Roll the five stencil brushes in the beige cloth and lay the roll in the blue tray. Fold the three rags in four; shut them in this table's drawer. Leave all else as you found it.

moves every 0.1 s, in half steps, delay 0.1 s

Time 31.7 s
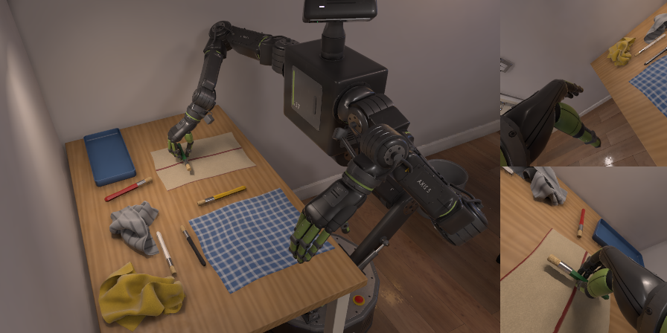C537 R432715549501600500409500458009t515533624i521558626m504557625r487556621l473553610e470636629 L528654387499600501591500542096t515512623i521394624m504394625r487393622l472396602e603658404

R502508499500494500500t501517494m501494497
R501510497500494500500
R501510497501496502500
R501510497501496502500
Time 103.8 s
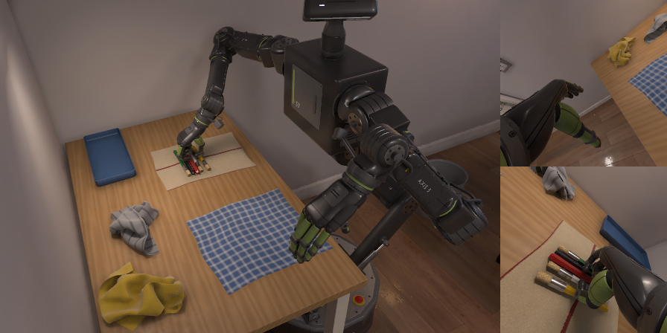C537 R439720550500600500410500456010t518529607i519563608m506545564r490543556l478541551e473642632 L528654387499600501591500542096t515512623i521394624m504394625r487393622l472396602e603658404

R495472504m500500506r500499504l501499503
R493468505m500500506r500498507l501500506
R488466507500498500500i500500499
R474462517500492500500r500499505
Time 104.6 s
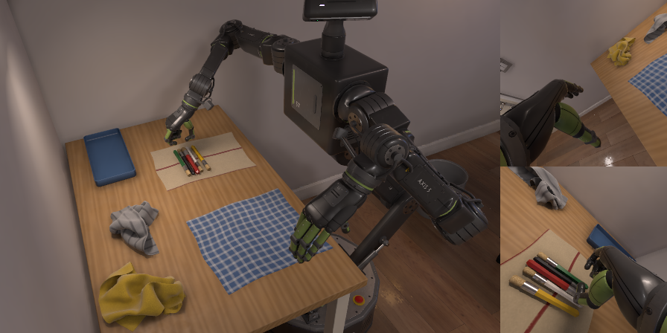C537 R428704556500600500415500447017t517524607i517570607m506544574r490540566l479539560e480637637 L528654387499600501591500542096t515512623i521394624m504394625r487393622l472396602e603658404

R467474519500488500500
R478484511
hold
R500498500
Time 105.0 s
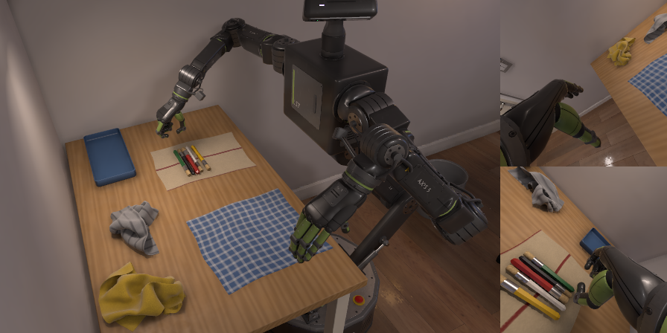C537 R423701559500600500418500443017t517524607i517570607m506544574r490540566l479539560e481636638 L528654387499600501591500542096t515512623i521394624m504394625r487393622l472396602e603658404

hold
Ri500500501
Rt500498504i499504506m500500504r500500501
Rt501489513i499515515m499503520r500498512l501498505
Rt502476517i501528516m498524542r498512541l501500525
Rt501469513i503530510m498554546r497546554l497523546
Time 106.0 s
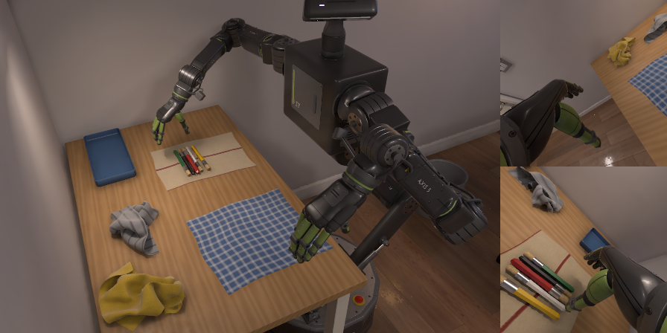C537 R423701559500600500418500443096t517489623i521603625m504602626r487600623l472596606e481636638 L528654387499600501591500542096t515512623i521394624m504394625r487393622l472396602e603658404

Rr500507499l500508496
R503500497
R519504482500504500500
R533508464500508500500
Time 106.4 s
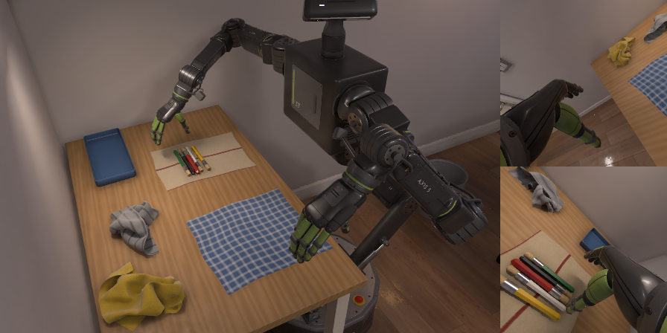C537 R425701557500600500417500444096t515488623i521606624m504606625r487607622l472604602e480636637 L528654388499600501591500542096t515512623i521394624m504394625r487393622l472396602e603658404

R544512448500512500500
R550516442500514500500
R553520438500514500500
R552520441500514500500e450514453
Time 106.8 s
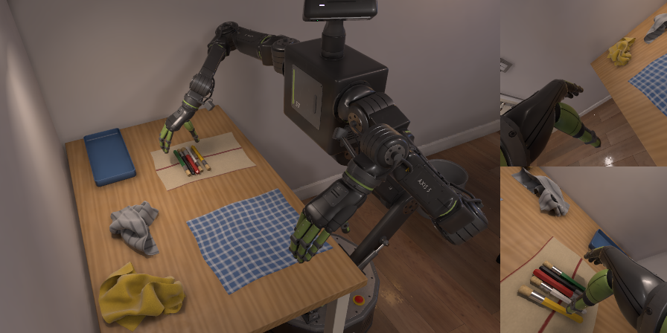C537 R434704547500600500413500451096t515488623i521606624m504606625r487607622l472604602e475638633 L528654387499600501591500542096t515512623i521394624m504394625r487393622l472396602e603658404

R546522448500512500500e452514454
R539522457498508501500e461516455
R533526468499504498500e471518464
R524526478
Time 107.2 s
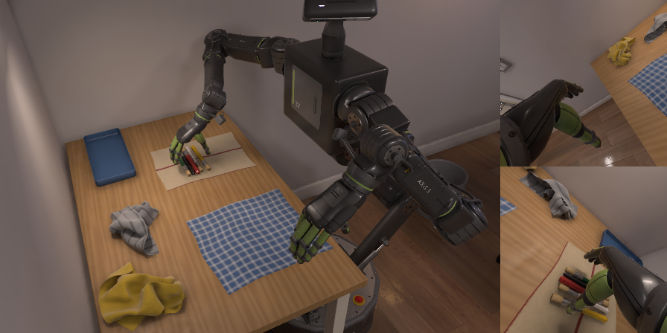C537 R443709536500600500410499457096t515488623i521606624m504606625r487607622l472604602e465641624 L528654387500600501591500542096t515512623i521394624m504394625r487393622l472396602e603658404

R516530485
R512532491
R509528494
R507522495
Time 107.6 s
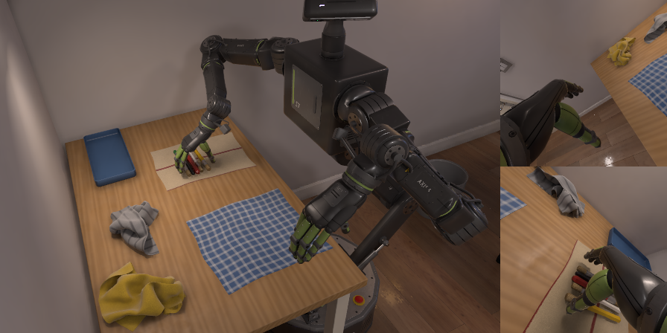C537 R446716533500600500409500458096t515488623i521606624m504606625r487607622l472604602e462645618 L528654387499600501591500542096t515512623i521394624m504394625r487393622l472396602e603658404

hold
hold
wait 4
R501502502
R501504502
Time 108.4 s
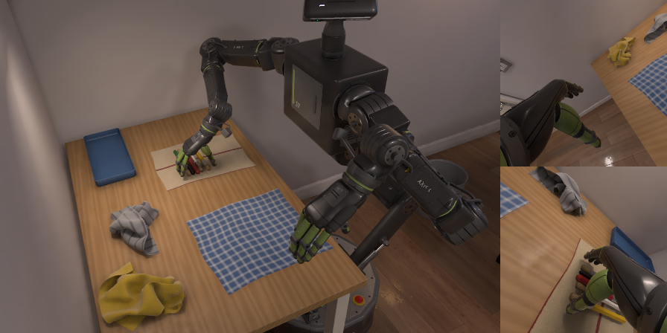C537 R447718533500600500409500458096t515488623i521606624m504606625r487607622l472604602e461647617 L528654387499600501591500542096t515512623i521394624m504394625r487393622l472396602e603658404

R499508503
R499510503
R501510502
R500510500
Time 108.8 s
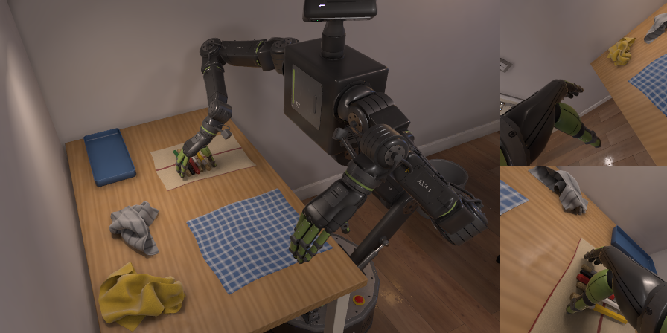C537 R447720533500600500409500458096t515488623i521606624m504606625r487607622l472604602e461648617 L528654387499600501591500542096t515512623i521394624m504394625r487393622l472396602e603658404

R500510500
R501506502
R501498502
hold
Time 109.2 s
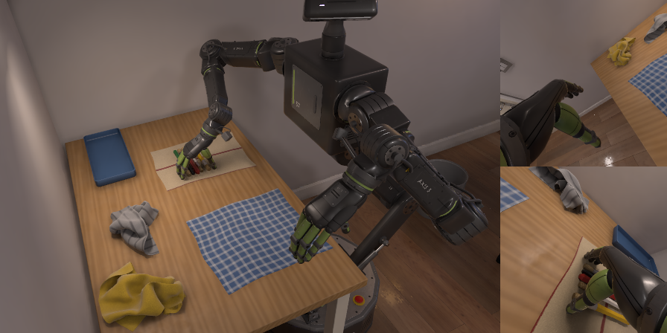C537 R447721533500600500409500458096t515488623i521606624m504607625r487607622l472604602e461649617 L528654387499600501591500542096t515512623i521394624m504394625r487393622l472396602e603658404

hold
hold
hold
hold
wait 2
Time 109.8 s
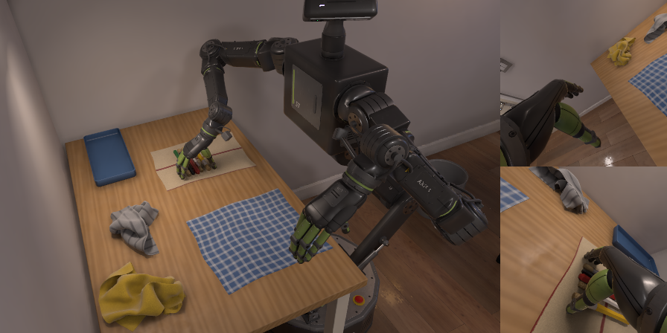C537 R447721533500600500409500458096t515488623i521606624m504607625r487607622l472604602e461648617 L528654387499600501591500542096t515512623i521394624m504394625r487393622l472396602e603658404

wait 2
R501500502
R501502502
R501504502
R501506502
R499504503500500500500
hold
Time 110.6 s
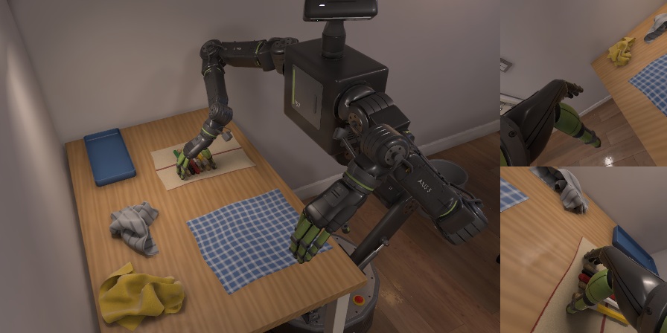C537 R447721533499600500409499458096t515488623i521606624m504607625r487607622l472604602e461649617 L528654387499600501591500542096t515512623i521394624m504394625r487393622l472396602e603658404

R502504499
R504504494
R508504486
R509504484m501499500
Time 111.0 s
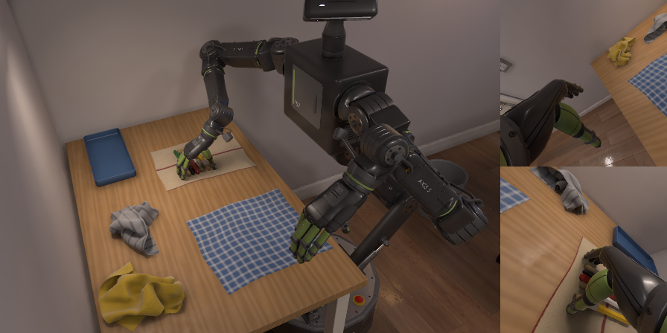C537 R447721531499600500409499458096t515488623i521606624m503607625r487607622l472604602e460650615 L528654387499600501591500542096t515512623i521394624m504394625r487393622l472396602e603658404

R512504480
R512504476m501498501
R513504473
R515504473
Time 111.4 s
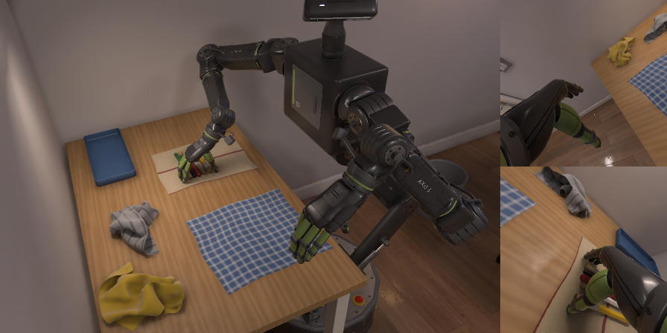C537 R449721527499600500409499458096t515487623i521606624m504607625r487607622l472604602e458651612 L528654387499600501591500542096t515512623i521394624m504394625r487393622l472396602e603658404

R517504472m501498501
R516504470
R517504467m501497501
R517504467
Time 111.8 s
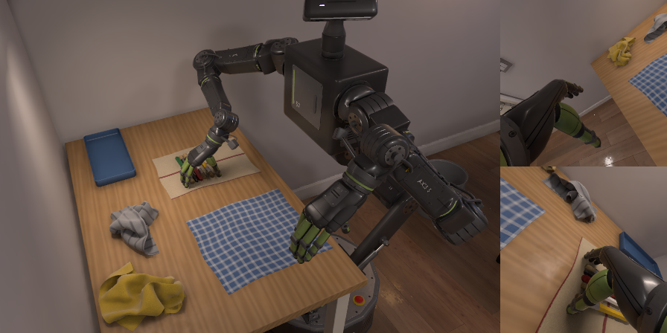C537 R452721521499600500409499458096t515488623i521606624m503607625r487607622l472604602e455654605 L528654387499600501591500542096t515512623i521394624m504394625r487393622l472396602e603658404

R517504467t501501500
R517504467m502497501
R518504469
R518504469t501501500
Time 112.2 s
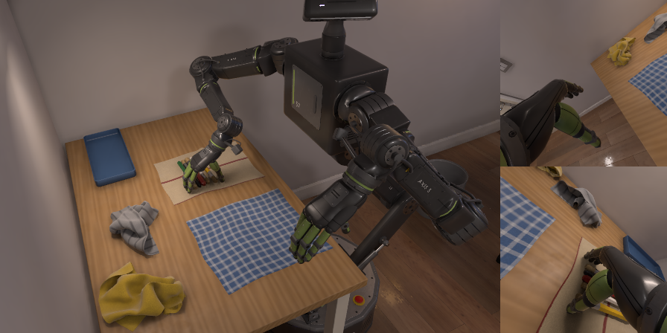C537 R456721513499600500409499458096t515488623i521606624m504607625r487607622l472604602e452657595 L528654387499600501591500542096t515512623i521394624m504394625r487393622l472396602e603658404

R516504470
R515504473
R516504475m501498500
R515504477t500499500
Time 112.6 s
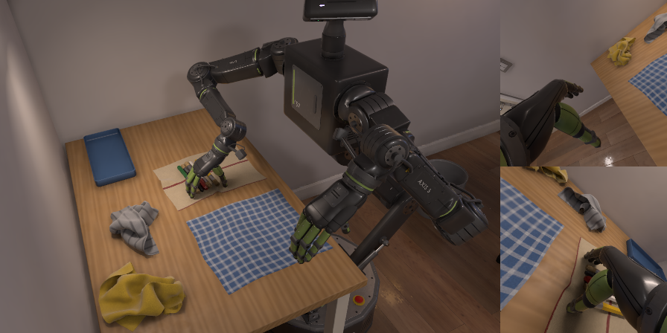C537 R459721506498600500409499458096t516489623i521606624m504606625r487607622l472604602e451659587 L528654387499600501591500542096t515512623i521394624m504394625r487393622l472396602e603658404

R514504480t500500499
R511504483
R509504486t500503500
R508504488t500500501
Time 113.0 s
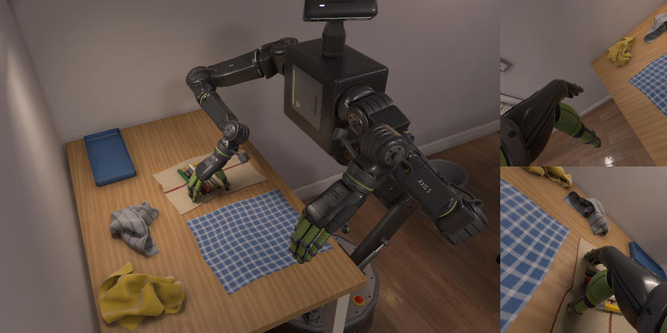C537 R460721503499600500409499458096t515489622i521606624m504606625r487607622l472604602e451660583 L528654387499600501591500542096t515512623i521394624m504394625r487393622l472396602e603658404

Rt500498501
R504504499m501499501
hold
hold
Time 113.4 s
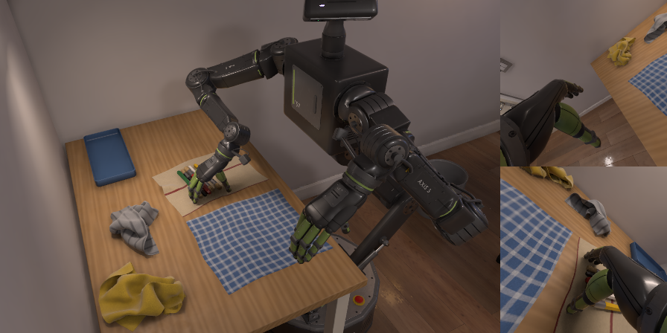C537 R461721501499600500409499458096t515488623i521606624m504606625r487607622l472604602e451661581 L528654387499600501591500542096t515512623i521394624m504394625r487393622l472396602e603658404

hold
R501502502
R501496504m501500501
R501486504
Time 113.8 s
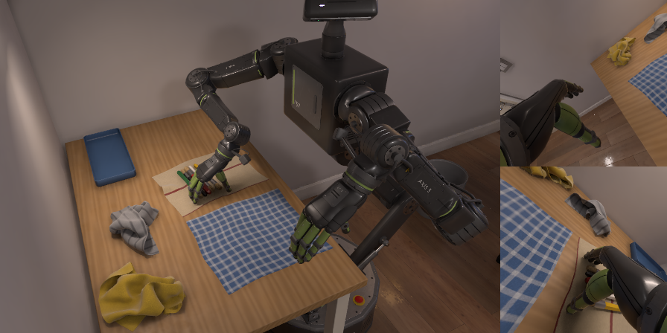C537 R461721501499600500409499458096t515488623i521606624m504606625r487607622l472604602e451661581 L528654387499600501591500542096t515512623i521394624m504394625r487393622l472396602e603658404

R501476502
R501468502m499500499
R497466503
R494466507m499501499
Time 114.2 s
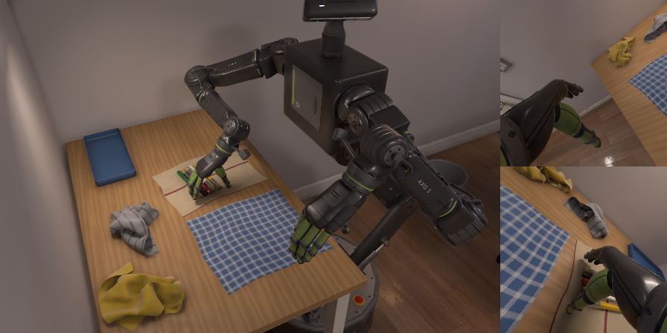C537 R461715501500600500409500458096t515488623i521606624m504606625r487607622l472604602e450657581 L528654387499600501591500542096t515512623i521394624m504394625r487393622l472396602e603658404

R480464514
R465462520
R454462526
R449464529
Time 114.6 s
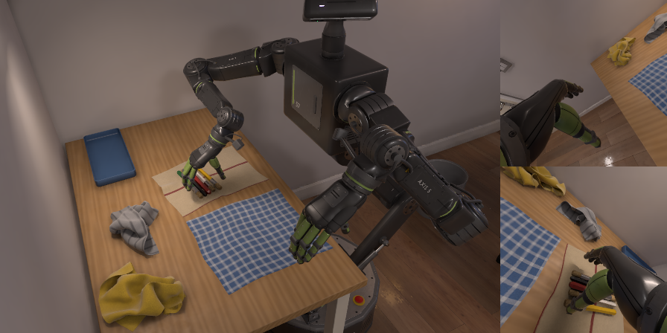C537 R454708505500600500409500457096t515488623i521606624m504607625r487607622l472604602e449651588 L528654387499600501591500542096t515512623i521394624m504394625r487393622l472396602e603658404

R454470526
R463478521
R479486512
hold
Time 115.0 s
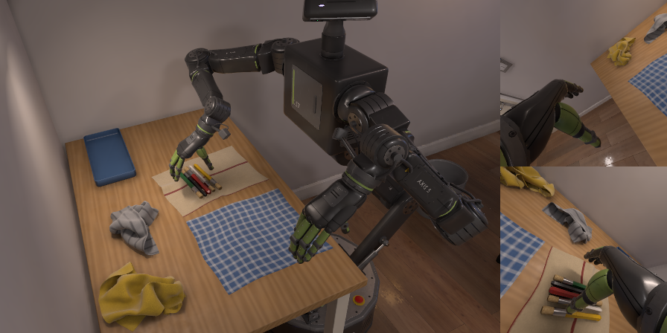C537 R447703509500600500410500457096t515488623i521606624m504607625r487607622l472604602e450647595 L528654387499600501591500542096t515512623i521394624m504394625r487393622l472396602e603658404

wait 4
R501500504
hold
hold
hold
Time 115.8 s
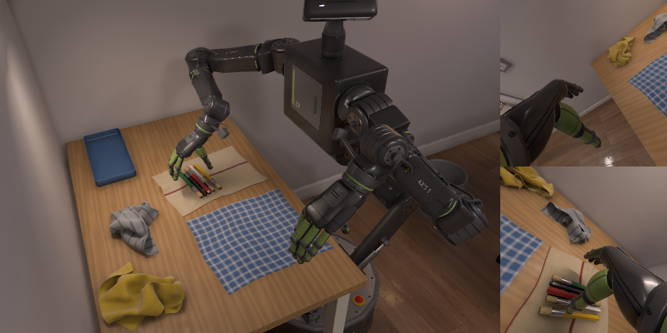C537 R447703509500600500409500457096t515488623i521606624m504607625r487607622l472604602e450647595 L528654387499600501591500542096t515512623i521394624m504394625r487393622l472396602e603658404

R501494502 L501492502
R501482502e500484500 L501480502e500484500
R501464502e500466500 L501464504e500466500
R499450503e500454500 L500450504e499454498
R500448504e500454500 L500446504e499450496
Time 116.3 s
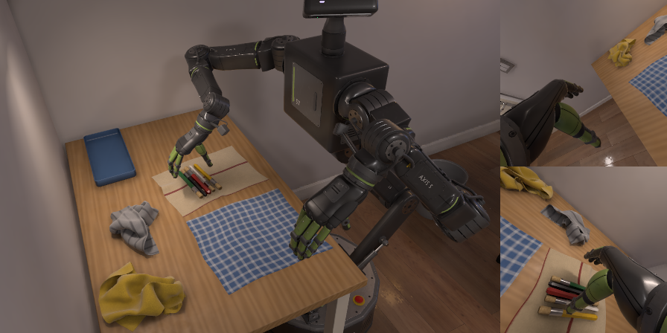C537 R447698509500600500409500457096t515488623i521606624m504607625r487607622l472604602e450641595 L528649387499600501591500542096t515512623i521394624m504394625r487393622l472396602e603651403

R501452502e500458500 L501452502e499454498
R501458502e500460500 L501458502e501462502
R501462502e500460500 L501460502e501464502
R501470502e502466499 L501470504e502470506
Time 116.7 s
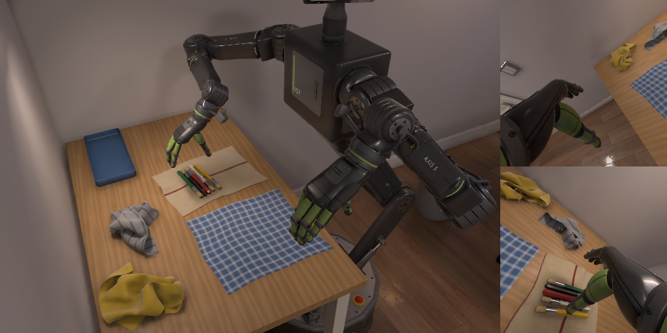C537 R447689509500600500409500458096t515488623i521606624m504607625r487607622l472604602e450634595 L528640387499600501591500542096t515512623i521394624m504394625r487393622l472396602e603644403

Re500480500
hold
hold
hold
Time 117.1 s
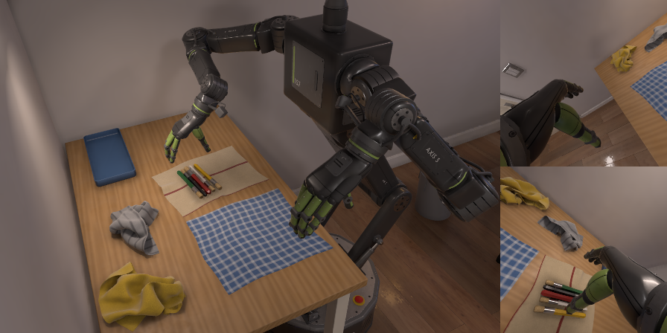C537 R447686509500600500410500457096t515488623i521606624m504607625r487607622l472604602e450629595 L528637387500600501591500542096t515512623i521394624m504394625r487393622l472396602e603640404

hold
B499499500
B493493500
B482482500
